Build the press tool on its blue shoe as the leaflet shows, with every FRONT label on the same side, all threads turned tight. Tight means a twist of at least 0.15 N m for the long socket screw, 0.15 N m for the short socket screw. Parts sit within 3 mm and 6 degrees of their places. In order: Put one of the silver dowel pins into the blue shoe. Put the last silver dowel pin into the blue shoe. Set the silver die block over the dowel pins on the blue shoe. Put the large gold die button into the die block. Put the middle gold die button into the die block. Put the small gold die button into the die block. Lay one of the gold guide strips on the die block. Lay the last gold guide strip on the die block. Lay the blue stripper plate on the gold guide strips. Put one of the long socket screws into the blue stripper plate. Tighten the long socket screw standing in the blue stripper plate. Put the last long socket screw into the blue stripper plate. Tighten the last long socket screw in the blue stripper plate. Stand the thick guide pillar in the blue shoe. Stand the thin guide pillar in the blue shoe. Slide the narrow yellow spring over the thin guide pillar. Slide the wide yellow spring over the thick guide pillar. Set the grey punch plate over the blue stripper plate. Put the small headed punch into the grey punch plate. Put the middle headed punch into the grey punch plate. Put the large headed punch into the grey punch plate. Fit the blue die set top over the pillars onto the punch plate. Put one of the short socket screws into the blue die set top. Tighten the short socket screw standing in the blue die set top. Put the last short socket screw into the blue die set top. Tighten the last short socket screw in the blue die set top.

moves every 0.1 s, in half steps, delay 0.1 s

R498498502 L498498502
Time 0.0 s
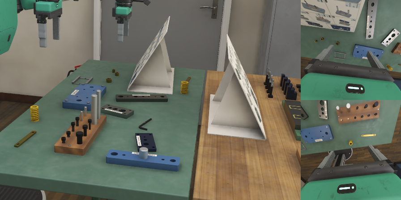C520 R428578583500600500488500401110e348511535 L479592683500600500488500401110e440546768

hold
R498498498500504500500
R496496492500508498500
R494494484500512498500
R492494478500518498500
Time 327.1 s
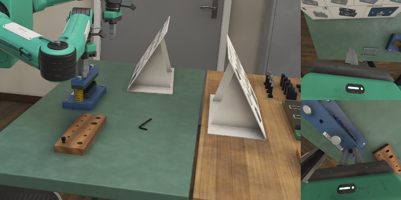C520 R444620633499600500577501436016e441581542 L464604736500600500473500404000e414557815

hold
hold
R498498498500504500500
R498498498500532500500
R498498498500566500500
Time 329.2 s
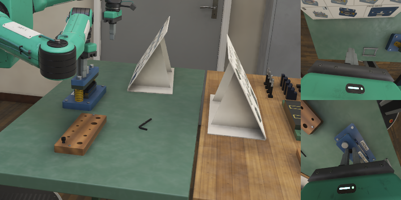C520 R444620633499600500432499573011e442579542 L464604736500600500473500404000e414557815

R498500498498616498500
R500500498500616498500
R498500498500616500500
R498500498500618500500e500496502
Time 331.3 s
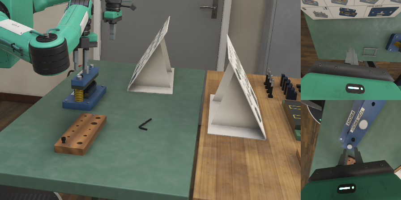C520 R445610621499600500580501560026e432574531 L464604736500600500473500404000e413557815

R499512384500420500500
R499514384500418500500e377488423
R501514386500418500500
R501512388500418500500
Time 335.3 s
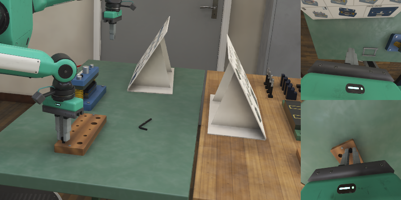C520 R446639536500600499408500540012e361563505 L464604736500600500473500404000e414557815

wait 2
R498478500
R498456504
R498434516500490500500
R498422536500474500500
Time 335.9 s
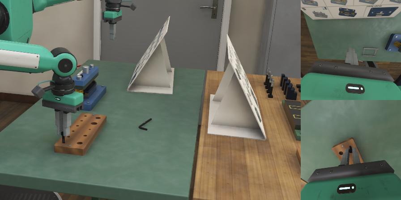C520 R446631537500600499407500538012e360563505 L464604736500600500473500404000e414557815

R499434568500452500500
R501456596500432500500
R501470610500422502500
R501474612500420502500
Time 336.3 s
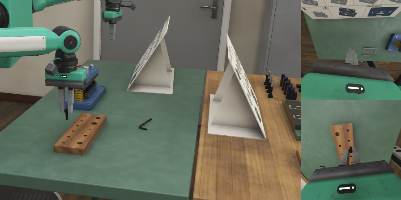C520 R446621555500600499400500494012e368565505 L464604736500600500473500404000e414557815

R501474612502420500500
R499474612502420500500
R499474612502420500500e606522521
R499476612500420502500e616516529
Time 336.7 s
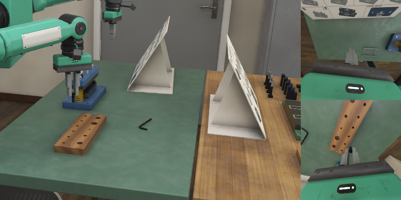C520 R447616579500600500421500439012e388571508 L464604736500600500473500404000e414557815

R501474612500420500500
R501474612500420500500
R499474612502420500500
R499474610502420500500e621504573
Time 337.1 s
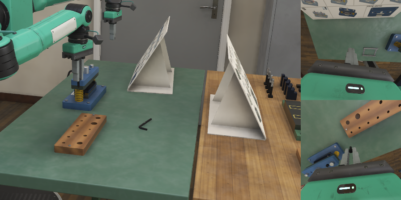C520 R447611603500600500469500405012e414574518 L464604736500600500473500404000e414557815

R501474610500420500500e619498581
R501474610500420500500e611474589
R499476612502420500500e599468591
R499474612502420500500e591456595
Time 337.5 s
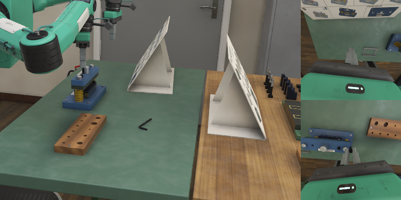C520 R448605626499600500528500404012e438570537 L464604736500600500473500404000e414557815

R499474610502420500500e581460603
R501476608500422500500e573470605
R499484608500422500500e563468605
R499494600502426500500e549472601
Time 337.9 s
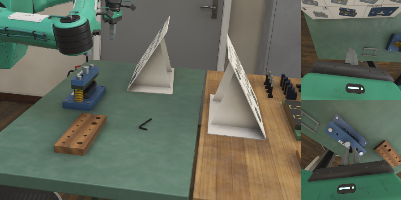C520 R448601650499600500576501435012e454562559 L464604736500600500473500404000e414558815

R499524574502446500500e533500570
R500554544502466500500e518530540
R500554518502484500500
R498540502
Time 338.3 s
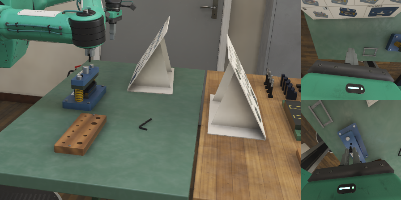C520 R448610662498600500592501460012e458564570 L464605736500600500473500404000e414559815

R498516498
hold
hold
hold
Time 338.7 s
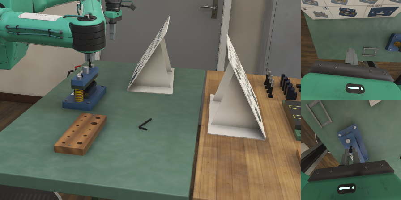C520 R448612662498600500592501460012e458566570 L464604736500600500473500404000e413558815

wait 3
R498500496
hold
R498498496
hold
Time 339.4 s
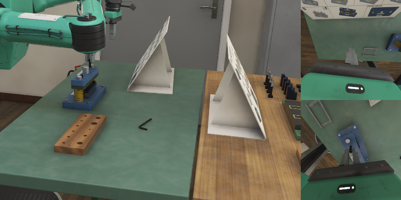C520 R448612661498600500592502460012e458566570 L464604736500600500473500404000e414558815

hold
hold
R498508496 Le504494498
R496516496500498498500
R496522496
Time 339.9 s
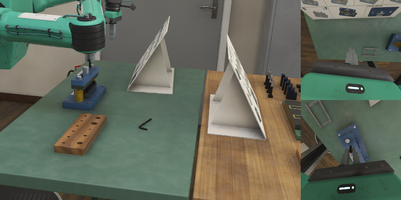C520 R448613661498600500592501460012e458566569 L464604736500600500473500404000e414557815

R498526496
R500522498
R498518498
hold
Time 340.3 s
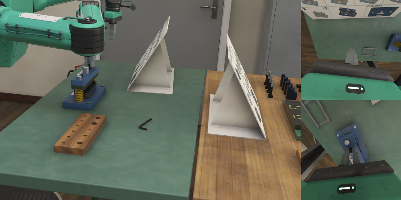C520 R448618661499600500592501461012e458569569 L464604736500600500473500404000e414557815

R498502498
hold
hold
R498500498500536500500
R498500498500574500500
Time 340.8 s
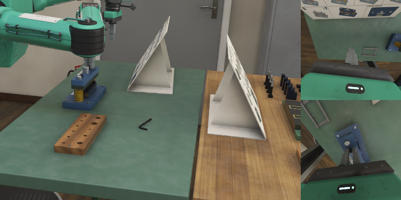C520 R448619661499600500591501459012e458569569 L464604736500600500473500404000e414557815

R498500498500600500500
R500500498500612500500
R500500498500620500500
R500500496500622500500e498498494
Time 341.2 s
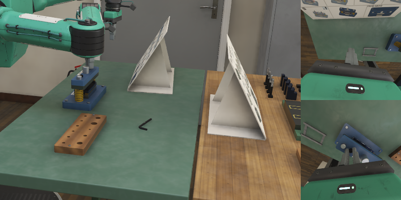C520 R448619661499600500539501408012e458570569 L464604736500600500473500404000e414557815

R500500496500622500500
R500500496500622498500
R500500496500622498500
R500498496500620500500e500498496
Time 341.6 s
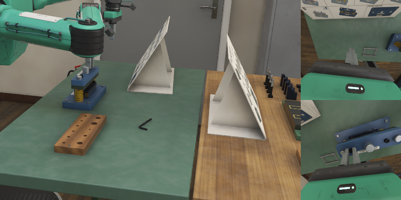C520 R448619661499600501454500411012e458570569 L464604736500600500473500404000e414556815

R500498494500620500500
R500498494500622498500
R500498494498622498500
R498498494498622500500
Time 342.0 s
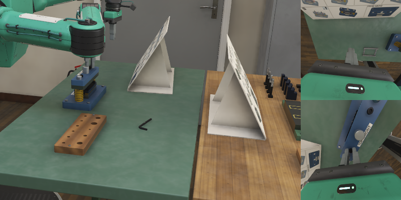C520 R448619661500600501402500479012e458569569 L464604736500600500473500404000e414557815

R498498494498622500500e502492500
R498498494498622500500 Le502498498
R498498494498622500500e500498498
R496498494500622500500
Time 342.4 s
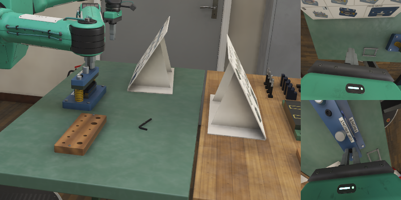C520 R448619661499600500422499562012e458568569 L464604736500600500473500404000e414556815

R496498494498620500500
R496498494498620500500
R496496494498622500500
R496496494500622500500
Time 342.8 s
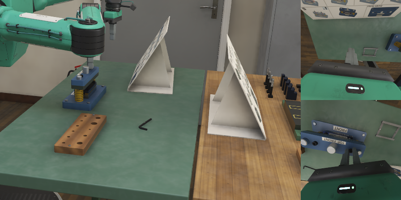C520 R448619661500600500498500600012e458569569 L464604736500600500473500404000e413557815

R496496496500622500500e500496500
R496496496498618500500
R496496496500608502500
R496496496500588502500
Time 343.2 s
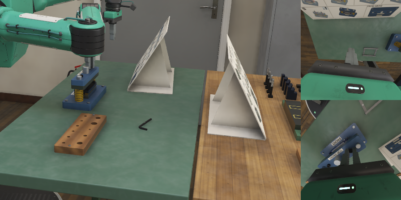C520 R448619661500600500575500566012e458569569 L464604736500600500473500404000e413557815

R496496496500552500500
R496496496498520500510
R498496498498504500506
R498494498500498500500
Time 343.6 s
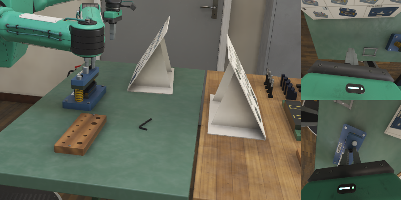C520 R448619661499600500592501538019e458568569 L464604736500600500473500404000e413557815

R498486498500490500500
R498474498500474500500
R498478500500436500500
R498492498500400500500
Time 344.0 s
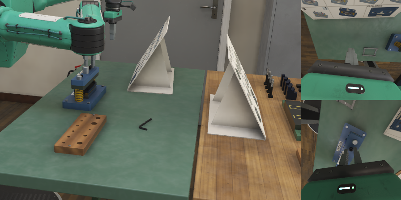C520 R448615661499600500586501551018e458567569 L464604736500600500473500404000e413557815

R498498498500384500500e500500500
R498498498500380500500
R498498498500380500500
R498500498500380500500
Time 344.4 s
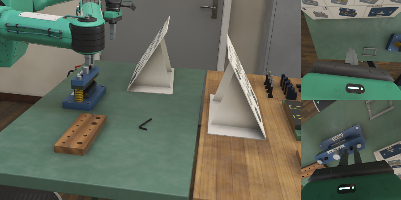C520 R448615661499600500519500598018e458567569 L464604736500600500473500404000e413557815

R498498498500380500500
R498498498500378500500
R498500500502378500500
R498500500502380500500e498502496
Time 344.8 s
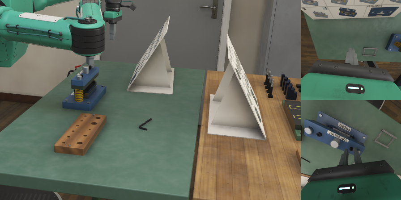C520 R448615661500600500436500577018e458569569 L464604736500600500473500404000e413557815

R498498498500380500500
R498498498500380500500
R498500498500380500500
R498498498500380500500
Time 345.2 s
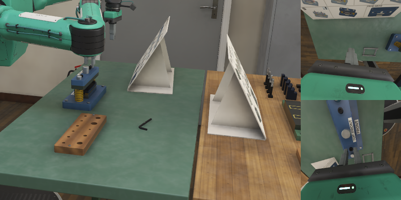C520 R448615661500600500400500499018e458569569 L464604736500600500473500404000e413556815

R498498498500380500500
R498498498500380500500
R498500498500380500500
R498500498500378500500
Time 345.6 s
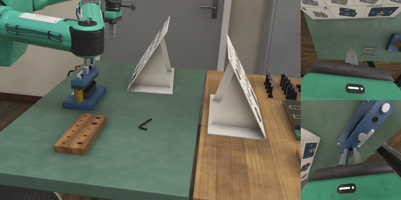C520 R448615661500600501437500422018e458570569 L464604736500600500473500404000e413556815

R498498498500378500500
R498498498500380500500
R498498498500380500500
R498498498500380500500
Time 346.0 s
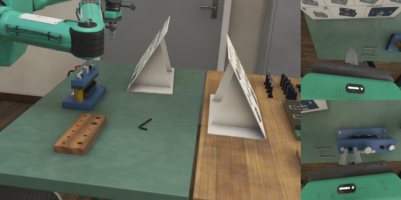C520 R448615661499600501520501402018e458571569 L464604736500600500473500404000e413556815

R498498498500380500500
R498502498500386500500
R498512498500418500500
R498522498500456500500
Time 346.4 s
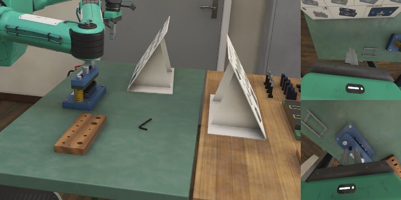C520 R448616661499600501586501449018e458572569 L464604736500600500473500404000e413556815

R498518498500482500500
hold
hold
hold
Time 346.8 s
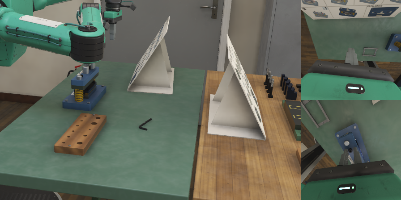C520 R448619661499600500592501461018e458573569 L464604736500600500473500404000e413556815

R496498500500500500482
hold
R498500498
hold
R498500498500520500500
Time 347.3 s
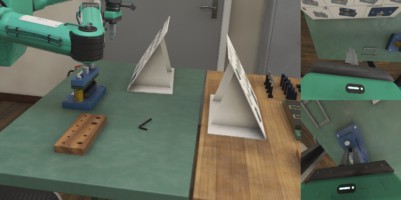C520 R448619661499600500592501461012e458573569 L464604736500600500473500404000e413556815

R498500498500554500500
R500500498500584500500
R500500498500606500500
R500500498500616498500
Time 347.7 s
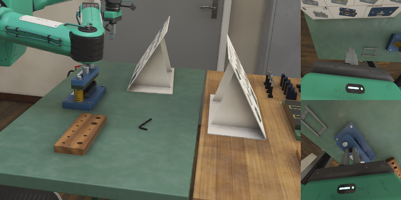C520 R448619661499600501566501425012e458574569 L464604736500600500473500404000e413556815

R500500498500620498500
R500500496500620500500
R500500496500620500500
R500500496498620500500
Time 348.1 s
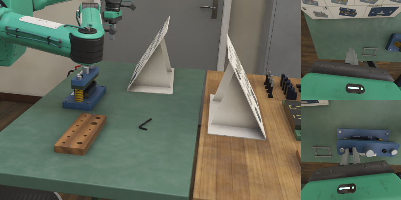C520 R448619661499600501485501401012e458575569 L464604736500600500473500404000e413556815

R500500496498620500500
R500500494500620498500
R500500494500620498500e500496498
R500500494498622500500
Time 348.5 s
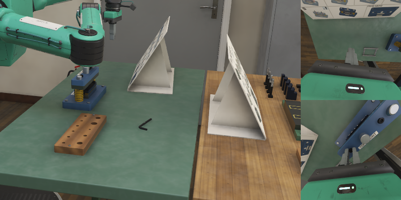C520 R448619661500600501414500449012e458576570 L464604736500600500473500404000e414556815

R500500494498622500500
R498500494498620500500
R498500494498620500500
R498500494500620500500
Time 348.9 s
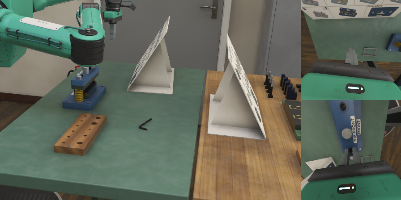C520 R448619661500600501406500534012e458576570 L464604736500600500473500404000e414557815

R496500494500620500500
R496500494498620500500
R496500494498620502500
R496500494500620502500e498484496
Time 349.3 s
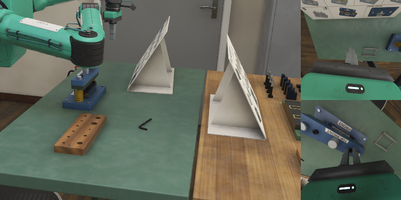C520 R449619661500600500467500594012e458578570 L464604736500600500473500404000e414557815

R496500494500620500500e500470496
R496500496498620500500
R496500496498620502500
R496500496500612502500
